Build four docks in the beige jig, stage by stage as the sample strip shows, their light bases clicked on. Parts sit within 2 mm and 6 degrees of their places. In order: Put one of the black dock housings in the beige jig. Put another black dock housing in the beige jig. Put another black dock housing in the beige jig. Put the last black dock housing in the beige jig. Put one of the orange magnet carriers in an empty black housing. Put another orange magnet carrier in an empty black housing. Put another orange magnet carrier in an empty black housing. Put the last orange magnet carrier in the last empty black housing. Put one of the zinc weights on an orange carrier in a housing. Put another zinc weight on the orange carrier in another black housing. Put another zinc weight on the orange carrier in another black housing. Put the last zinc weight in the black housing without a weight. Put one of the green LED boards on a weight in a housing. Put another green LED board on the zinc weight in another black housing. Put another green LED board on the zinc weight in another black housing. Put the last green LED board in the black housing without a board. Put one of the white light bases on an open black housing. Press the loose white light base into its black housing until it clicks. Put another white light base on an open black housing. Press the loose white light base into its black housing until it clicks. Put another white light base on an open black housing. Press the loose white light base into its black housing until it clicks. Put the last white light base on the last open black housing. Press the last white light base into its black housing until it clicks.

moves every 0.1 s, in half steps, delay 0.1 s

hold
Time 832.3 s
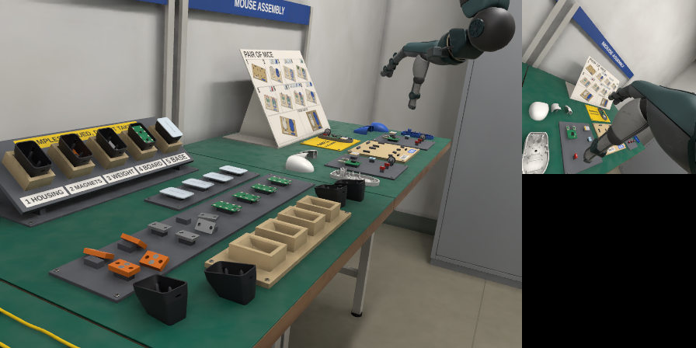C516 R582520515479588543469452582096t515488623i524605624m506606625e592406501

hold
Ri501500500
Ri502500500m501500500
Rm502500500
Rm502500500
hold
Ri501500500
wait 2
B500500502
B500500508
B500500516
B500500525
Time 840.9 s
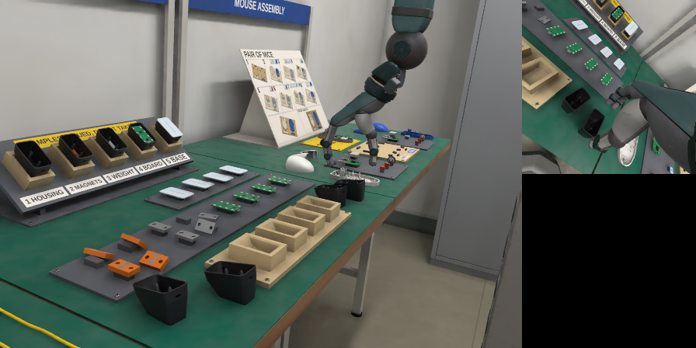C516 R555556487517598490415519548070t515504625i524589625m506590625e582412477

hold
Re501500498
Re504500498
R500498500
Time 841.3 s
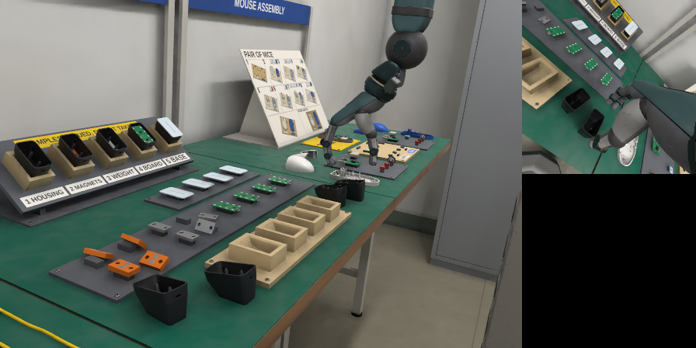C516 R555556487517598490415519548070t515504625i524589625m506590625e582412477

Re505498496
Re507500497
R500500500e508502496
Re511500495
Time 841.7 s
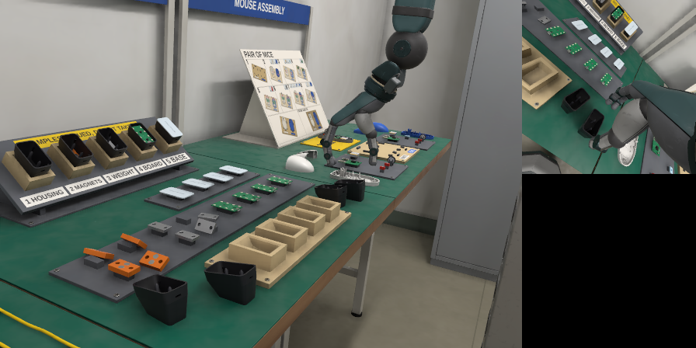C516 R555556487517598490415519548070t515504625i524589625m506590625e583412476

Re512500493
Re513500492
R500498500e514500493
Re516502491
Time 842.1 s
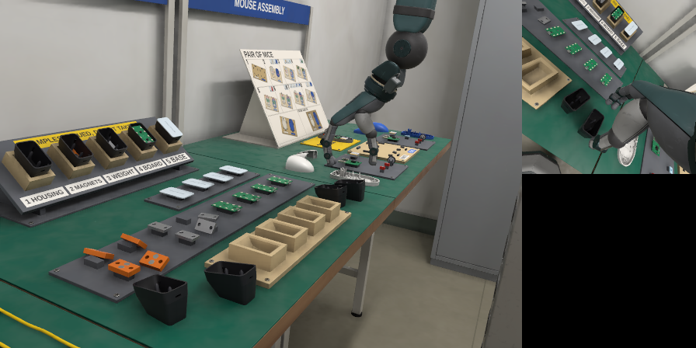C516 R555556487517598490415519548070t515504625i524589625m506590625e585412475

Re517502489
Re518504491
Re519504489
Re519504489
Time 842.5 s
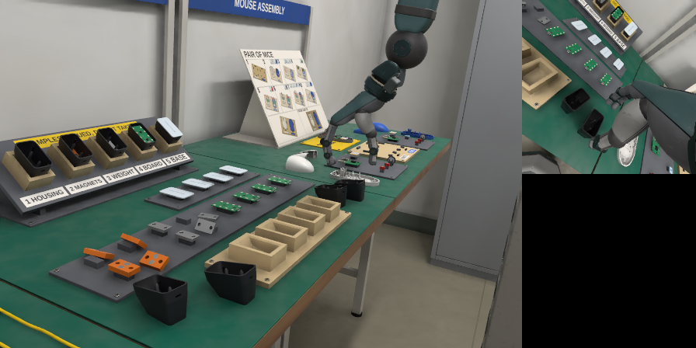C516 R555556487517598490415519548070t515504625i524589625m506590625e589413473

Re519506489
Re519506489
Re519508489
Re520508487
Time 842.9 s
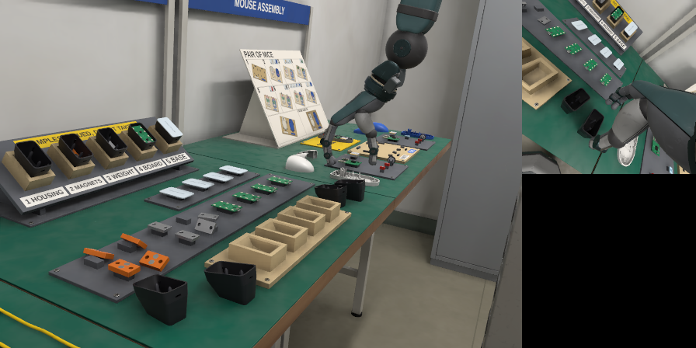C516 R555556487517598490415519548070t515504625i524589625m506590625e593414470

Re519508489
R500502500e517508489
Re513506492
Re511506495
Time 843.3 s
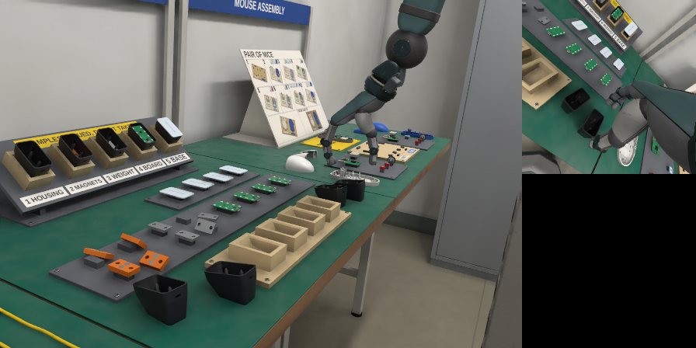C516 R555556487517598490415519548070t515504625i524589625m506590625e597416468

hold
Re504504498
hold
hold
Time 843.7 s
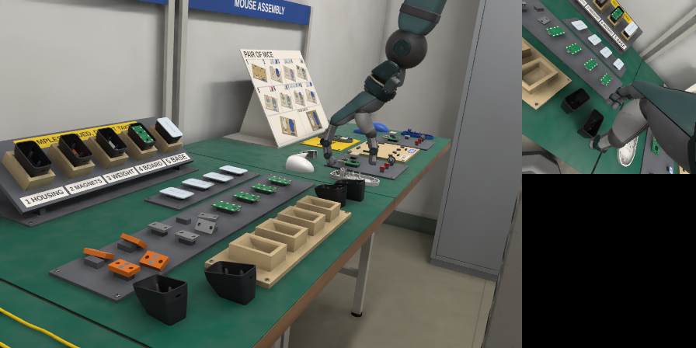C516 R555556487517598490415519548070t515504625i524589625m506590625e599416467

hold
hold
R500510500
R500522500
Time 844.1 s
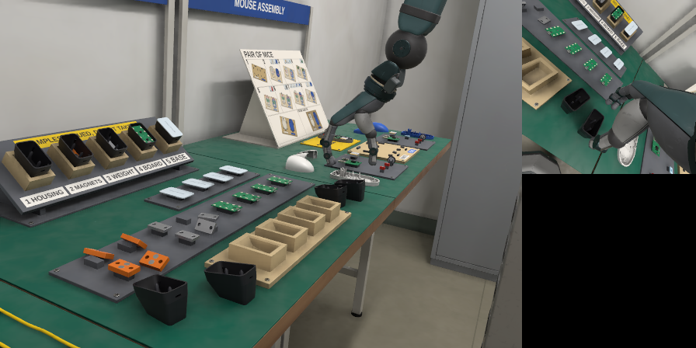C516 R555556487517598490415519548070t515504625i524589625m506590625e599416467

R500534500
R500542500
R500540500
R500534500
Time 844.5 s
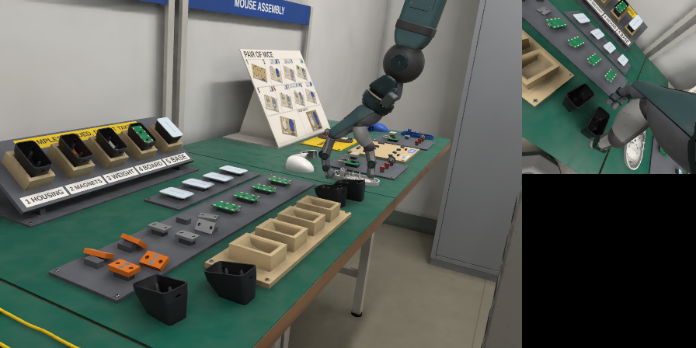C516 R555564487517598490415520548070t515504625i524589625m506590625e595421469

R500522500500500500500
R500514500
hold
hold
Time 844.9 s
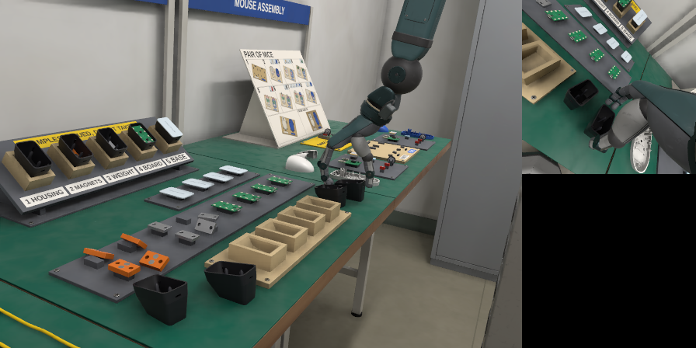C516 R555568487517598490415520548070t515504625i524589625m506590625e592426471

R500500500
hold
Rt500504500i500495500m500495500
hold
Rt500504500m500495500
Rt500504500i500495500m500495500
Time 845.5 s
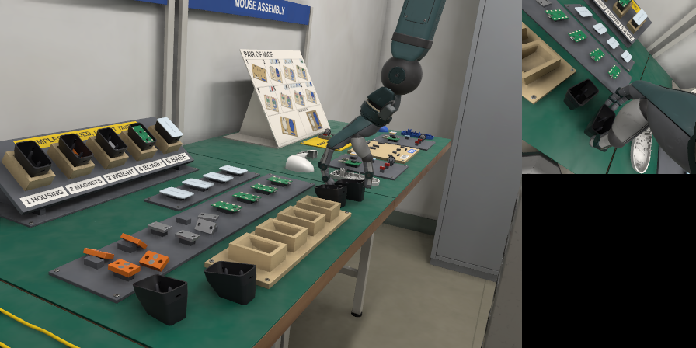C516 R555568487517598490415520548063t515507625i524585625m506586625e592426471

Rt500504500i500495500m500495500
Rt500504500i500495500m500495500
Rt500504500i500495500m500495500
Rt500499500i500495500m500495500
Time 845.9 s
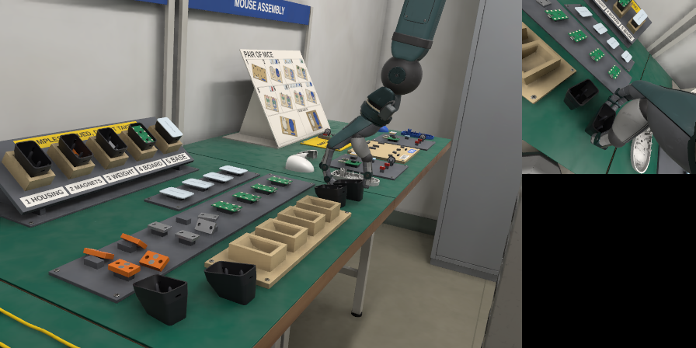C516 R555568487517598490415520548055t515510625i524580625m506581625e592426471

Rt500502500i500499500m500499500
Rt500508500i500499500m500499500
Rt500511499m500499499
R500496500i500497499m500497499
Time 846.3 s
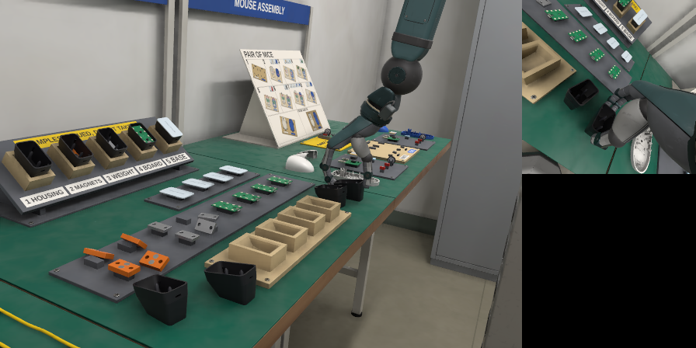C516 R555568487517598490415520548054t515511625i524579626m506580625e592426471

R500492500i499495499m500495499
R500482500
R500472500502500504500
R498452503508500513500t501508500
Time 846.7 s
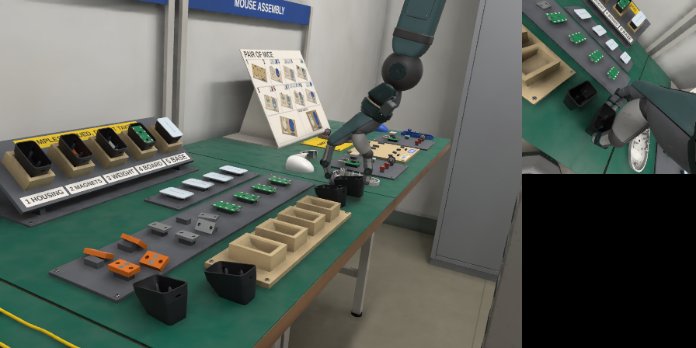C516 R555566487517598490415519548053t515512624i523579625m506579625e593425470

R497440505511500519500
R498448503513500520500
R499464502509500518500
R497482501505500511500
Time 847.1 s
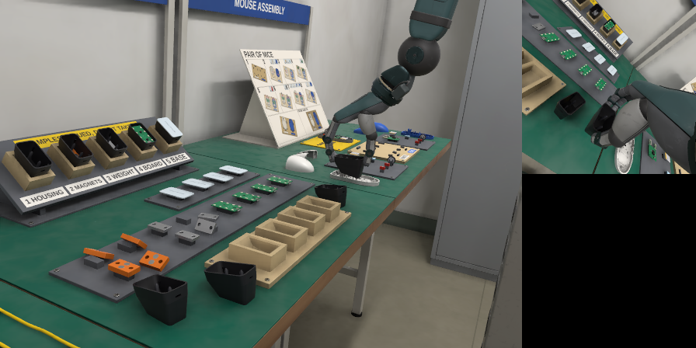C516 R554555488503600498413504549053t515511625i523579625m506579625e599417467

hold
R500502500500500500500
hold
hold
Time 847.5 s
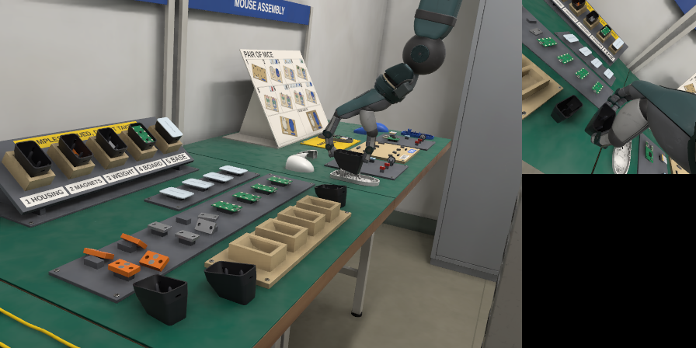C516 R553554489500600500413500549053t515511625i523579625m506579625e600416467

hold
B504500500
B515500500
B530500502
B544501507
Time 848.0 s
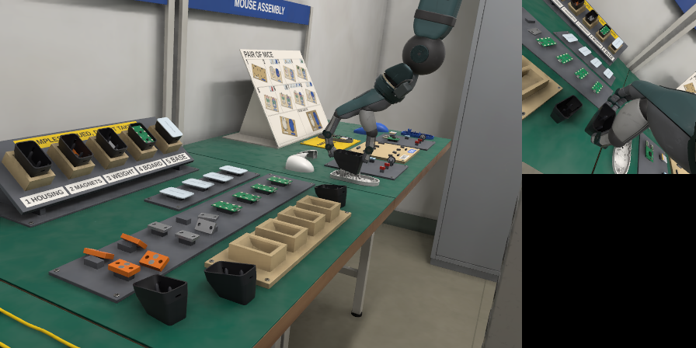C516 R553554489500600499414500550053t515511625i523579625m506579625e599416466

B553501510
B557501508
B555502507
B549502506
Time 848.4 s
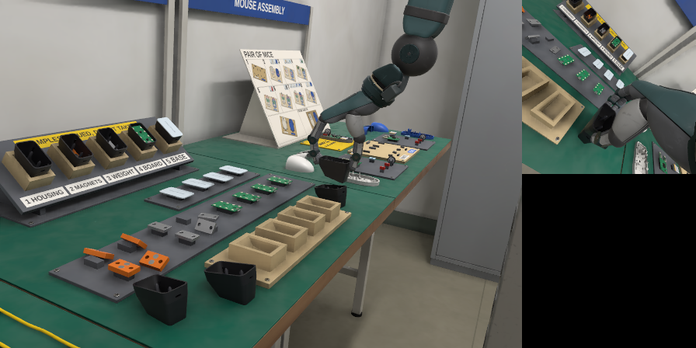C516 R542554469500600500414501550053t515511625i523579625m506579625e588416447

B538502504
B523502502
hold
hold
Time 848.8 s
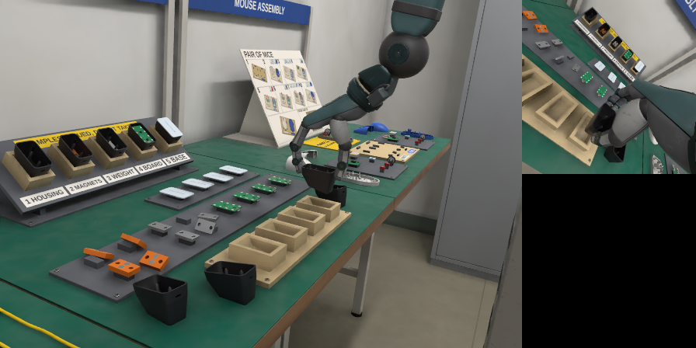C516 R533554453501600500413501549053t515511625i523579625m506579625e579416432

hold
Rt499509499i500496500
hold
hold
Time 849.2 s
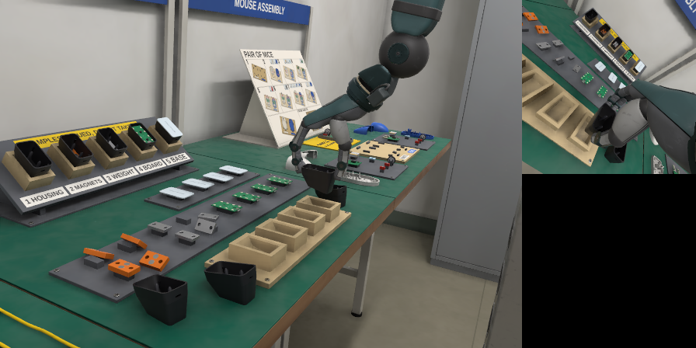C516 R533554453500600500413501549053t515511625i523579625m506579625e579416432

hold
hold
hold
R500508500 B500500500
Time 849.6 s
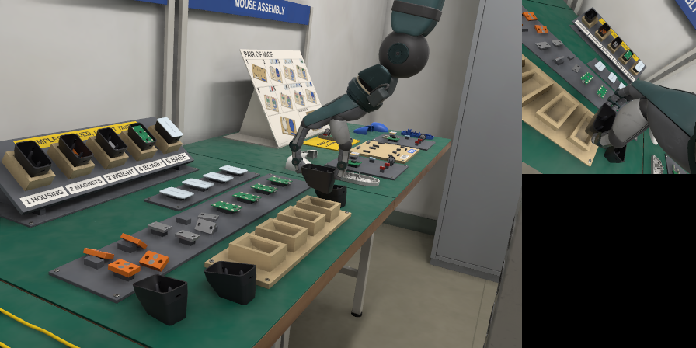C516 R533554454500600500413501549052t514511624i524579625m506579625e580416432

R503518499
R504530498500502500500
R505538496499502502500t501509500
R504536498
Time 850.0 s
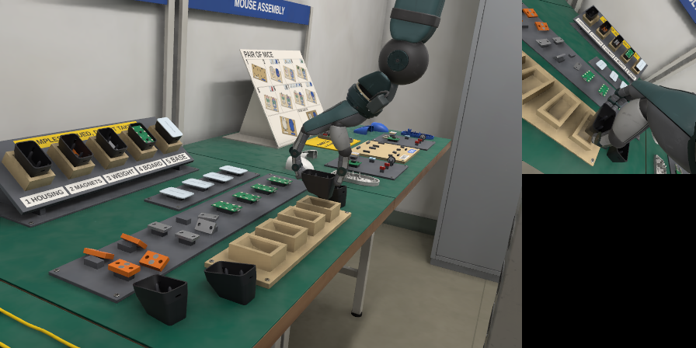C516 R534557453500600499413501550052t514511624i524579625m506579625e577419433

R501528498
R500518500
R500512500
R500506500
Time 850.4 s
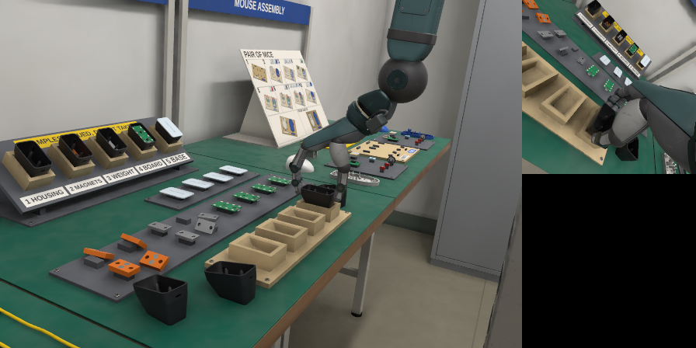C516 R534563453500600499413500550053t515511625i524579625m506579625e574424435

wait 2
Rt501507500i500497500m500497500
Rt500502500i500499500m500499500
Rt500499500i500501500m500501500
Rt500497500i500503500m500503500
Rt500495500i500505500m500505500
